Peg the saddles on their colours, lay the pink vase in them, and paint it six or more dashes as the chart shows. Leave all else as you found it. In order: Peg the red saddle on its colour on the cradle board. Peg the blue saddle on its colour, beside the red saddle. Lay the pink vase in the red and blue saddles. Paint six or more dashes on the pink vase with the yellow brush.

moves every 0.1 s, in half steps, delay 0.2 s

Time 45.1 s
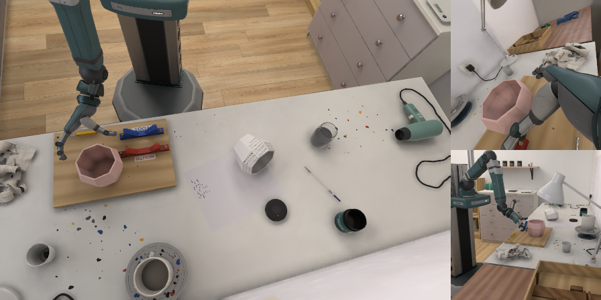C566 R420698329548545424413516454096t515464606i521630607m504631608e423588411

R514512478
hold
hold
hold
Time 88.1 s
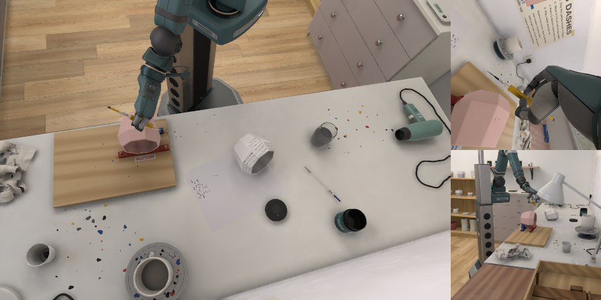C566 R460670339455587480501478402003t518531606i519555608m506542569e503560429

R605504441496468511500
R606502443496468511500
R607502445496470511500
R608502447496470511500
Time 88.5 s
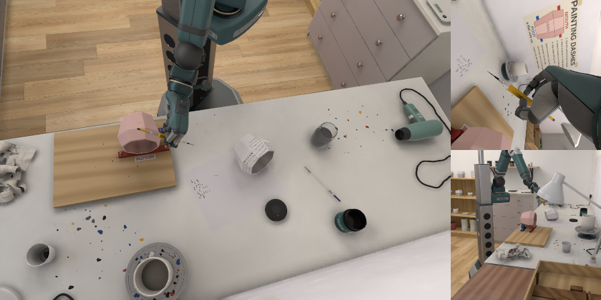C566 R481670327454583468525478406003t518531606i519555608m506542569e508562424

R608502447494472510500
R607504449494472510500
R607502451494472510500
R608504453494472510500
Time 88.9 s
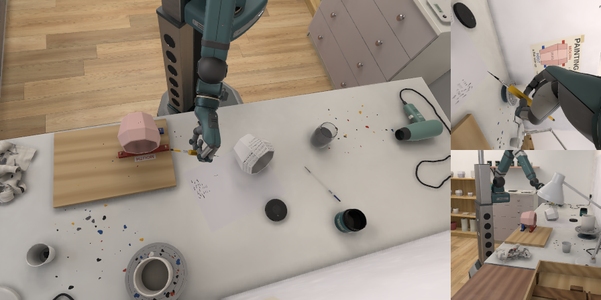C566 R502670316455578456545477414003t518531606i519555608m506542569e514564418

R610504452494474510500
R608502453494474510500
R610502457494474510500
R609504459494476510500
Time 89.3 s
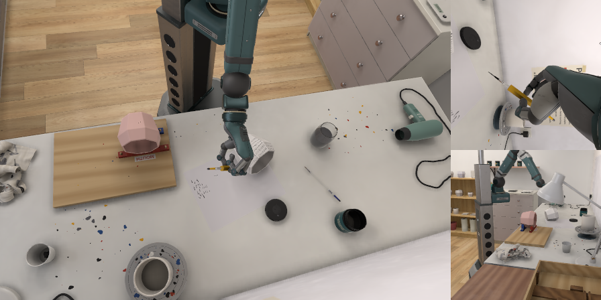C566 R523671306459573445562478425003t518531606i519555608m506542569e521568412

R611504458491476509500
R611504458491476509500
R610504461491478509500
R611504463491478509500
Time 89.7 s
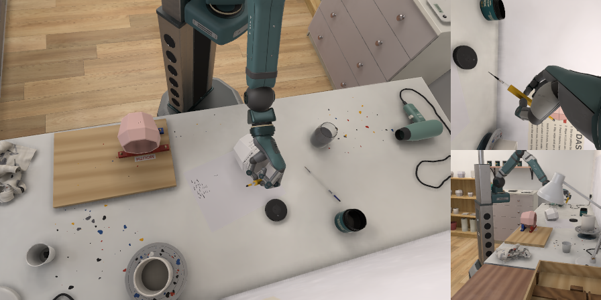C566 R542671298463567436574479436003t518531606i519555608m506542569e528573406

R612504465491478509500
R612504465491480509500
R610504466490480507500
R610504466488480508500
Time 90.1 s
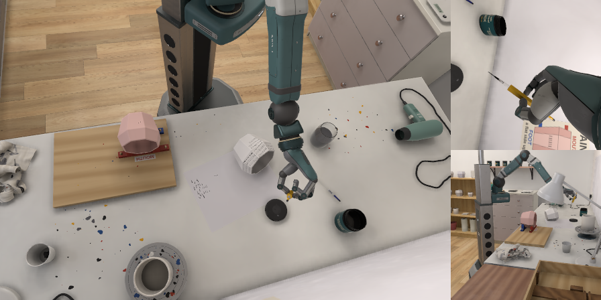C566 R565672290470561427584481449003t518531606i519555608m506542569e537580401

R611506467488482508500
R611506467488482508500
R611506467488482508500
R612506469488482508500
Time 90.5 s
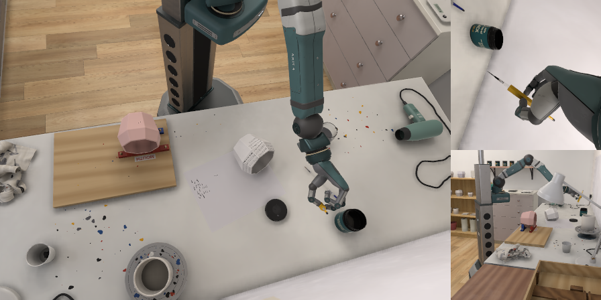C566 R587672283477554419591483463003t518531606i519555608m506542569e546589396

R612506469488484508500
R608510471488484508500
R601516474490486507500
R577534485491490504500
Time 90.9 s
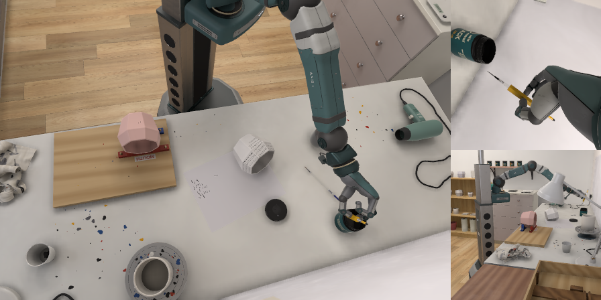C566 R613673275485545412596487477003t518531606i519555608m506542569e555602393

R550550498494492501500
R528560509
R517560512
R510556513500498500500
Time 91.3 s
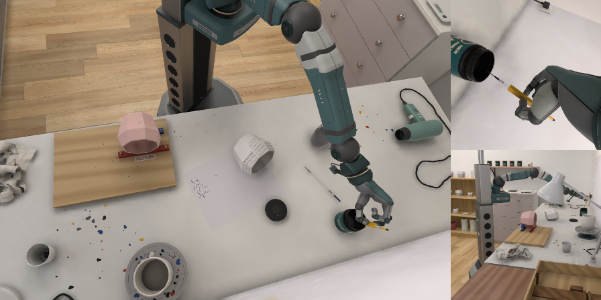C566 R627681273490540409598488484003t518531606i519555608m506542569e562617390

R508546512
R503528507
hold
hold
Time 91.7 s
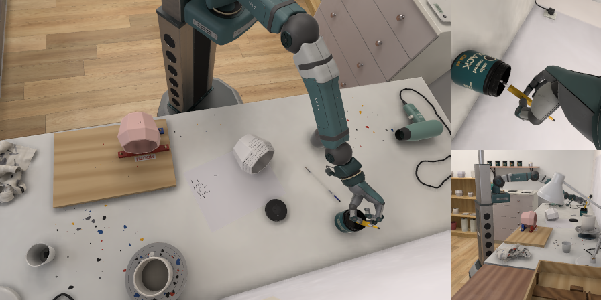C566 R629692275491540409598488485003t518531606i519555608m506542569e564624390

hold
hold
hold
hold
